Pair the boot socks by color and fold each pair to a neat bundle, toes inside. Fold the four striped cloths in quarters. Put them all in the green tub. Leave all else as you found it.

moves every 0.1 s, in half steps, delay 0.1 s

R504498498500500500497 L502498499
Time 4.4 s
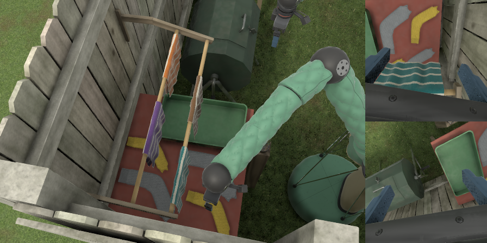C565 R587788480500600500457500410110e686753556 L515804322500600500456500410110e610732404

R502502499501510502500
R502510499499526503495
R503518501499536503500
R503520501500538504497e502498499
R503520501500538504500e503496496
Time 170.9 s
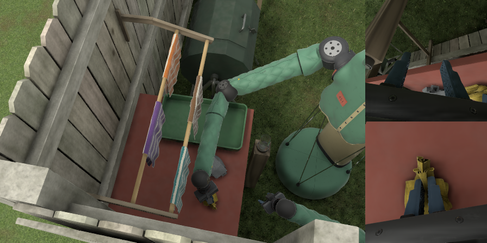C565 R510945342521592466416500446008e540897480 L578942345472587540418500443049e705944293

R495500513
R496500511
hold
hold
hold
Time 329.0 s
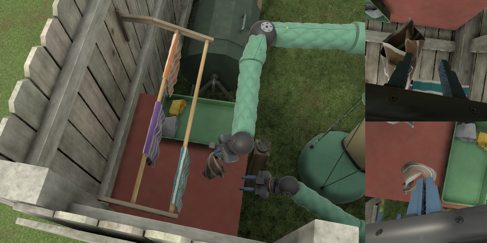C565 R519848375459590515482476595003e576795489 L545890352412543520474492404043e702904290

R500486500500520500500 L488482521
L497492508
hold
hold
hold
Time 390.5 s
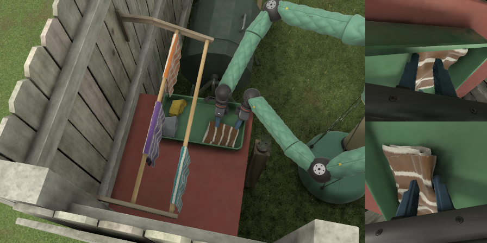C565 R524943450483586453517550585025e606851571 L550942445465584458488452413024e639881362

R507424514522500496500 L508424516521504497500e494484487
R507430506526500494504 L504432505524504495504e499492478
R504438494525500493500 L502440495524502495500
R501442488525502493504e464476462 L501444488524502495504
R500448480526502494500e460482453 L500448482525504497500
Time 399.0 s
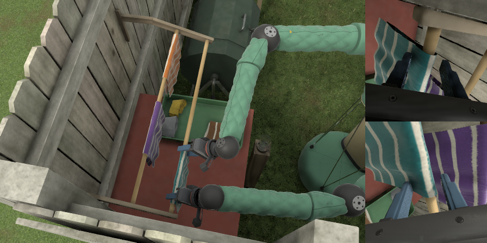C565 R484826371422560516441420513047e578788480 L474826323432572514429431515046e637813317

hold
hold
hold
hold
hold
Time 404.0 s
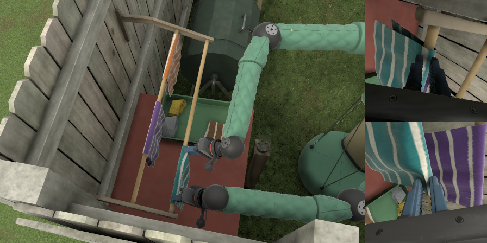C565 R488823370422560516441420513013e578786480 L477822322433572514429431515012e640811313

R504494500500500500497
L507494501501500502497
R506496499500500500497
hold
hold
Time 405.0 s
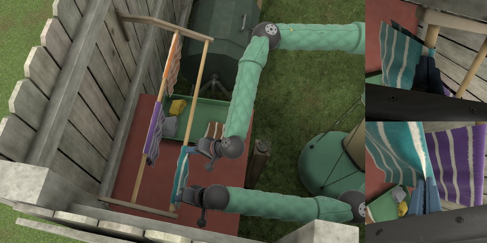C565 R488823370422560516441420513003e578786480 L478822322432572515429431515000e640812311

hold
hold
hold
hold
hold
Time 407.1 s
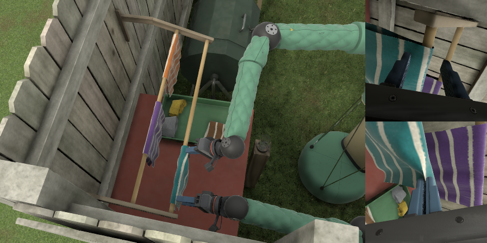C565 R488823370422560516441420513003e578786480 L481823321406526520475403506054e655838292

L503502505508500532500
L500500509505500520500
L495500509502500508496
L492494511
L490500511500500500494
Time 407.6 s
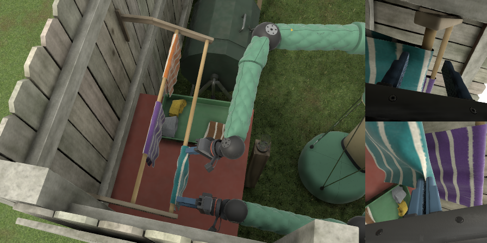C565 R489823370422560516441420513003e578786480 L479824321403508521492400502054e656848294

L485498511
L485496511
L493494508
L503496505
hold
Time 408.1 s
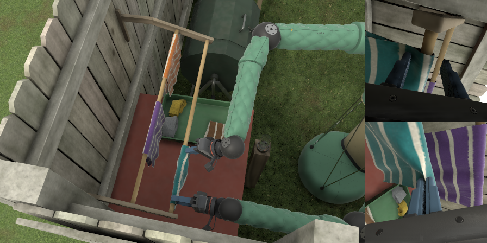C565 R488823370422560516441420513003e578786480 L474825322403508521492400502048e653846298

hold
hold
hold
L506496504
R501498502 L504496505
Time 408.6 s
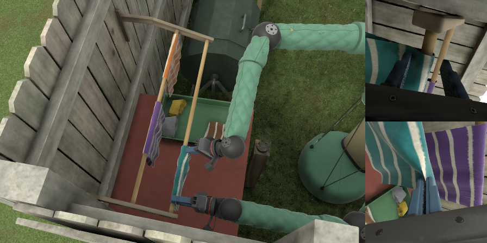C565 R489823370422560516441420513003e578786480 L474825322403509521492400502048e653846298

hold
R504496503
hold
hold
hold
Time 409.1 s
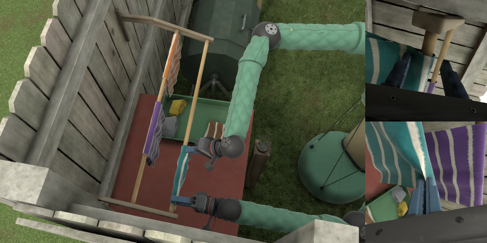C565 R488823370422560516441420513003e578786481 L474825322403509521492400502048e652846298

hold
hold
hold
hold
hold
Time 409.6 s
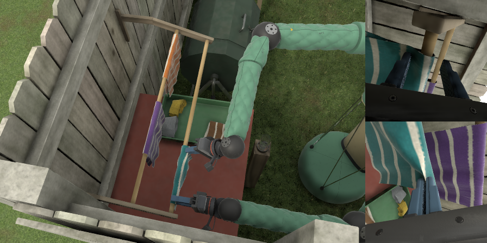C565 R488823370422560516441420513003e578786481 L474825322403509521492400502048e652846298

hold
hold
hold
hold
L501500506500500500496
L494502507
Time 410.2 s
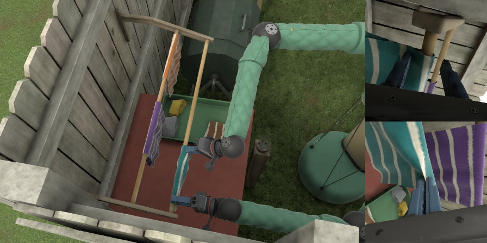C565 R488823370422560516441420513003e578786481 L474825322403509521492400502048e652846298

hold
L504498505500500500496
hold
L510496502500500500496
L510494502
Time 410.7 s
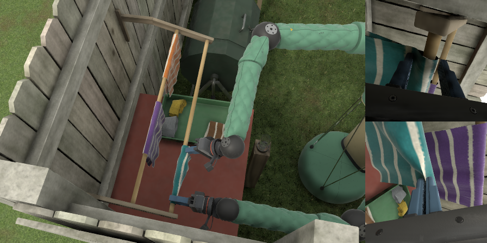C565 R488823370422560516441420513003e578786481 L472826323403508521492400502036e651845300

hold
L509496505500500500496
hold
L508496503500500500496
L508494503
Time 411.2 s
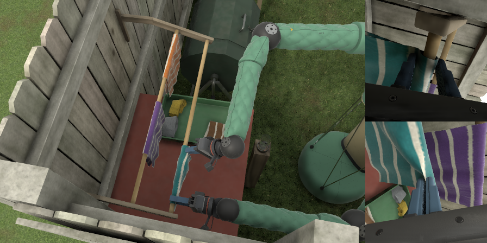C565 R488823370422560516441420513003e578786481 L472826322403508522492400502028e651845300

L509494505500500500496
hold
L508496503500500500496
hold
L508496503500498500496
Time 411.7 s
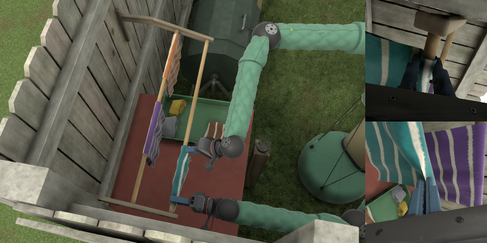C565 R488823370422560516441420513003e578786481 L472826322403508522492400502021e651845300

hold
hold
hold
hold
hold
hold
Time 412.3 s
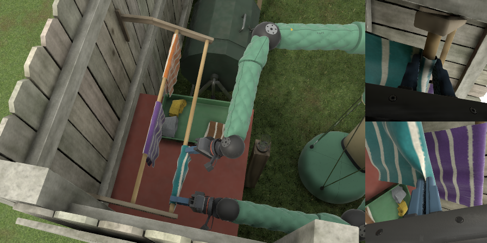C565 R488823370422560516441420513003e578786481 L472826322403508521492400502021e651845300

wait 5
L511496504
L514496502
L518496500
L520496500
L521496501
L521496501
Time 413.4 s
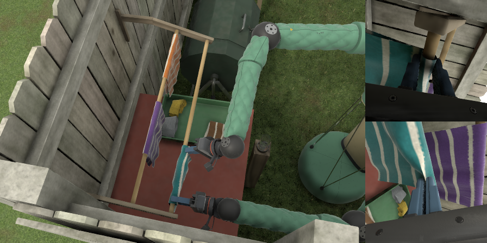C565 R488823370422560516441420513003e578786481 L473826322403508521492400502021e652846299

L521496501
L518496500
L518496500500500500506
L518496500
L516496501499500498506
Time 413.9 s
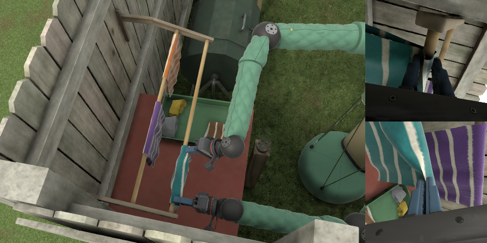C565 R488823370422560516441420513003e578786481 L476825322403508521492400502020e654847296

L514494502499500498506
L515494504500500500506
L515496504500500500506
L515496504500502500506e493492508
L515494504500502500506
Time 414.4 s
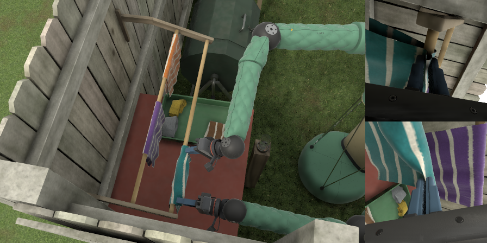C565 R488823370422560516441420513003e578786481 L478825321403509521492400502009e656848295

L516494501500500500506
L514496502500500500506
L512498503500500500506
hold
hold
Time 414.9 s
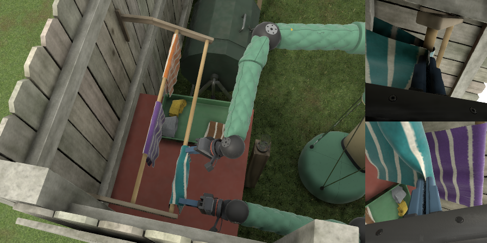C565 R488823370422560516441420513003e578786481 L480825320403509522492400502003e658848292

hold
hold
hold
hold
hold
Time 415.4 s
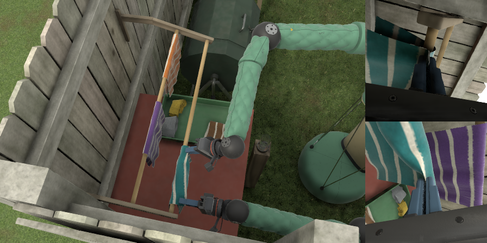C565 R488823370422560516441420513003e578786481 L480825320403509521492400502003e658848292

hold
hold
hold
hold
hold
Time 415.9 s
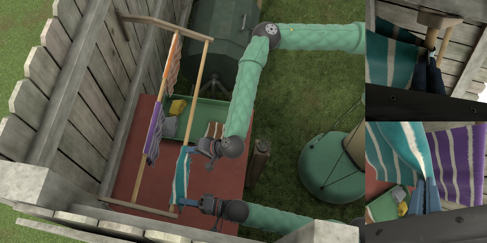C565 R488823370422560516441420513003e578786481 L480825320403509521492400502003e658848292

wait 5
L506496504500500500490
R504496500 L506494504499500498500
R511488499 L509484505497500488500
R522480499499500498500 L513472505494498478500
R528474502498500496500 L520462504494498472500
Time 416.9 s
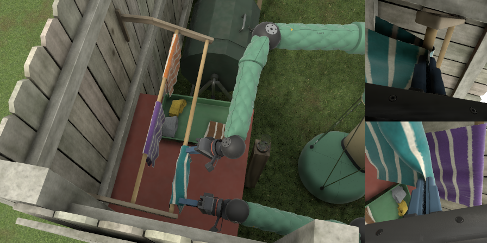C565 R489822370422560516441420513003e578785481 L481824320403514521486401503003e658847292

R530470503499500494500 L524462504492500468500
R529468506499500494500 L525460506492502468500
R531464505499502494500 L528458507492500468500
R533458509499502494500 L531454510493500470500
R534450511498500492500 L533446513493500470500
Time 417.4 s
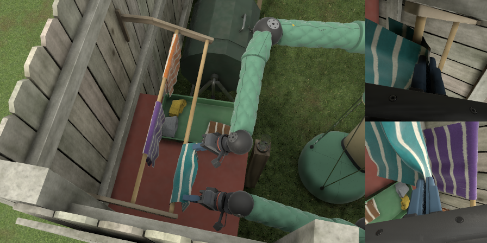C565 R497814371425564516437423514003e579782483 L486814321410540519461408509003e656831290

R539442517498500490500 L539440517493500470500e474426525
R542442520498500490500 L543438522494500472500
R547448524498500490500 L549448524494500472500
R549464525498500490500 L549464525494500472500
R556482529498500490500 L556482529494500474500
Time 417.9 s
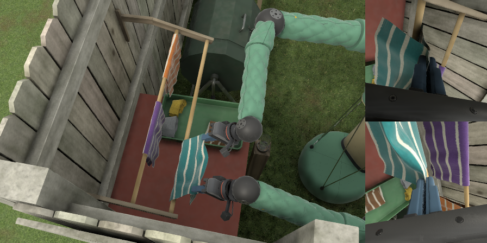C565 R507801376431570515431429515003e581775489 L496801326424562516439422513003e655813291

R563494535498500490500 L562494533494500478500
R564500538498500490500 L565502536495500480500
R560502538498502490500 L559504536496500482500
R546516536498502490500 L545516534497500484500e492494511
R531534534499500489500 L531536532499500487500e488508512
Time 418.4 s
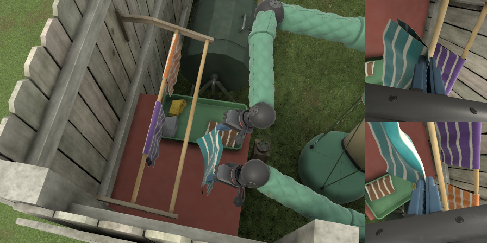C565 R521801385437576513426435517003e582775500 L511801335436576513426435516003e657808289

R519560531499500489500 L519562526498500490500
R516582525498500490500 L516588524498500490500
R512592521498500490500 L511598519498500490500
R512590516498500490500 L512596516499500489500
R510584513498500490500 L510588513498500490500
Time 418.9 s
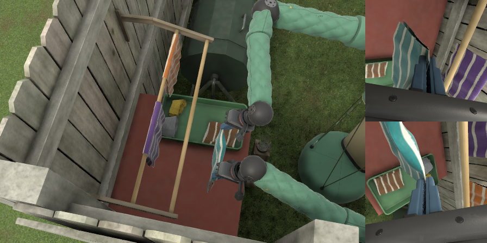C565 R525820392443582512420442517003e580783509 L514821342444582512420442517003e657814288

R510582513498500490500 L510584511498500492500e487540515
R506576513498500492500e492544497 L505580511498502492500e486536518
R502580510498500492500 L503578507498500492500
R499574507498500492500 L500578509498500492500
R498586510498500492500 L497590508498500492500
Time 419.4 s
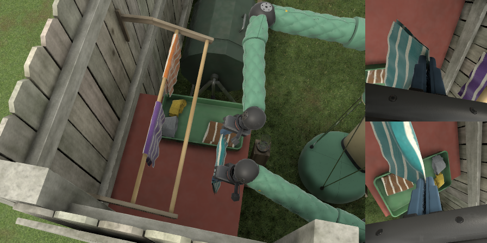C565 R525841395450586511416449518003e579794514 L515843345450586511416449518003e656823289

R494586510498500492500 L493588508498500492500
R493586508497500493500 L490586507497500493500
R490584507497500493500 L491584509497500493500e478534537
R488584508498500492500 L490586507498500492500
R487588506498500492500e492546479 L487586506499500494500
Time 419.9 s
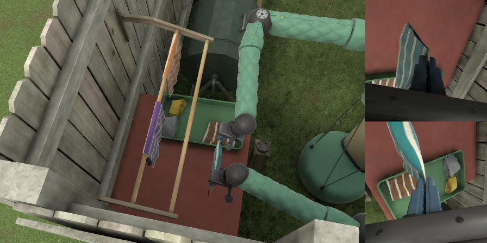C565 R522865398457590509412456519003e577806516 L512867347457590509412456519003e653833294

R486582504497500495500 L485584505499500494500
R490550502498500496500 L492554502
R498516501 L499516498499500498500
hold
hold
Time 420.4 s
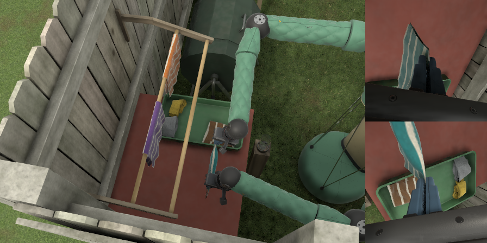C565 R519879399460591508411460520003e577813516 L509882348460591508411459519003e651840298

L504494500
hold
R501500497
R500498496
hold
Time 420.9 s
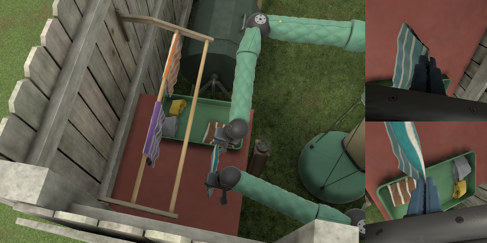C565 R519879399460591508411459520003e577813516 L509881348460591508411459519003e650839299

hold
hold
R504496500
hold
hold
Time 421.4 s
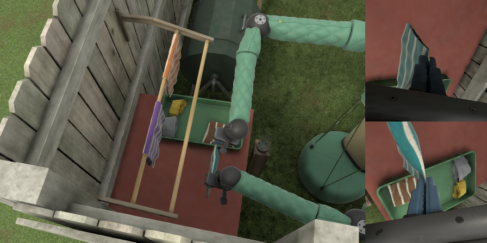C565 R519879399460591508411459520003e577813515 L509881348460591508411459519003e650839299

hold
hold
hold
hold
hold
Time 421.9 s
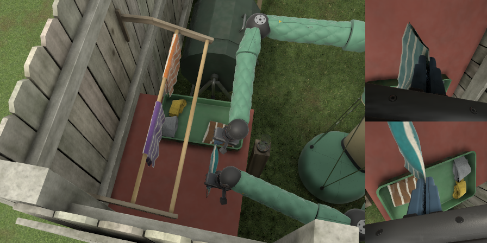C565 R519879398460591508411459520003e577813515 L509881348460591508411459519003e650839299

hold
hold
hold
hold
hold
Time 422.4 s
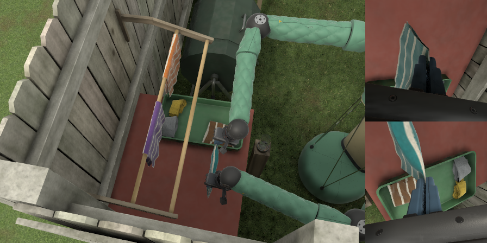C565 R519879399460591508411459520003e577813515 L509881348460591508411459519003e650839299

hold
hold
hold
hold
hold
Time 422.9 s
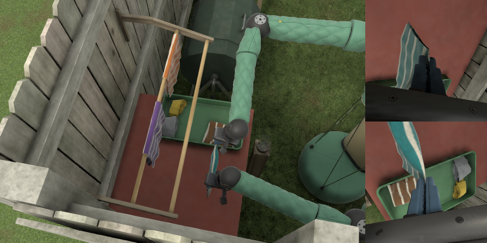C565 R519879399460591508411459520003e577813515 L509881348460591508411459519003e650839299

hold
R486530502 L486530502
R470564507 L468564506499500498500e463528568
R461580512501500497500 L461582512e459528577
R462572509 L462572509499500498500
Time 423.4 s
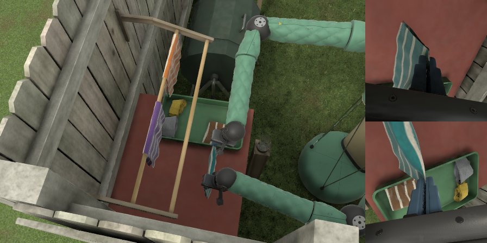C565 R516885399460591509411460520003e576816515 L506888349461592509411460519003e648842303

R470562507499500498500 L469560506499500498500
R476552505499500498500 L476552505
R478542504 L480544505499498498500
R480536505499500498500 L482536504
R480528505 L481526507
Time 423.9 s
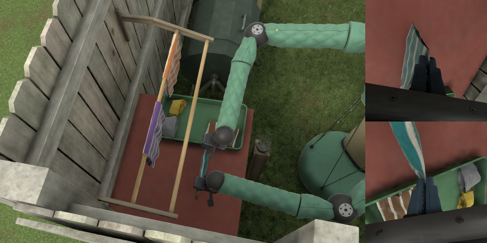C565 R507903401463592508410462520003e576824512 L496906351463593508409462519003e642847315

R480522505 L483522506
R486518502 L486518504
R492518502 L494516501
R508516498499498503500 L509516496499500503500
R523518493500498504500 L525518493500500504500
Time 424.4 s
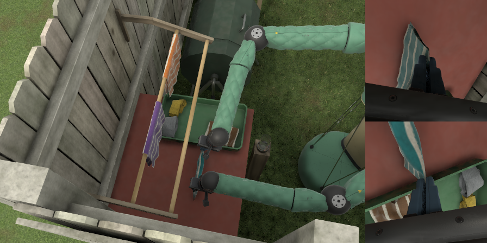C565 R502910402463593508409462520003e576828510 L491912352463593508409462519003e638849324

R541518489503500505500 L539520488
R549522486503502505500 L547520487503500505500
R553530486503500505500 L551526487503500505500e526530470
R554538488501500506500 L554536488503502507500e529534467
R557542489501500506500 L552538489503502507500
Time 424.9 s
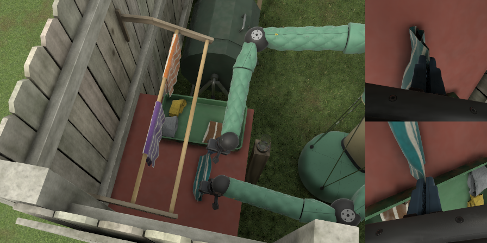C565 R513917400459591509411458519003e576830511 L502919349459591508411458519003e646856312

R558546488501500506500 L556546487501500506500
R561550484503500505500 L557546489501500506500
R563554484503500507500 L558548488503500505500
R565554483502500508500 L561552484503500507500
R561550484502500508500 L559548484502500508500
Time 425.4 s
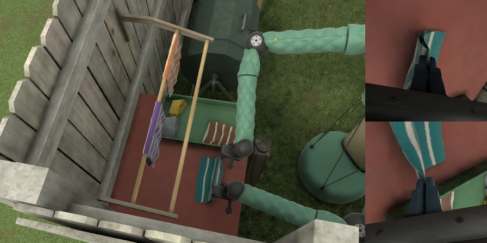C565 R528930397453588510414452518003e577837509 L516932347453588510414452518003e659864298

R560548487503500505500e501532469 L556542487502500508500
R557544489503500505500 L552536489503500505500
R551538487501500506500 L546530489503500505500
R548536489502500508500 L544528490502500508500
R541528489501500506500 L539526493
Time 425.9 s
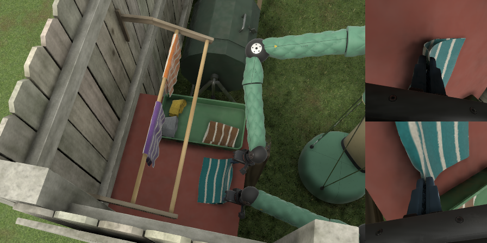C565 R542943394448585511417447518003e577844504 L528943344448585511417447517003e672873289

R536524492503500505500 L535524490503500505500e521516492
R531518494503500505500 L529518495503502505500
R528516494 L528518494
R516508497499500503500 L517510499501500502500
L508500498
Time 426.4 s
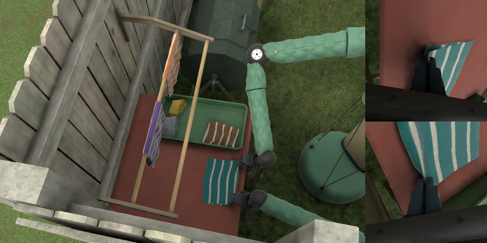C565 R550949392444582512420443517003e578849500 L536949342444582512420443517003e680876284

hold
hold
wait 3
R502498504
hold
hold
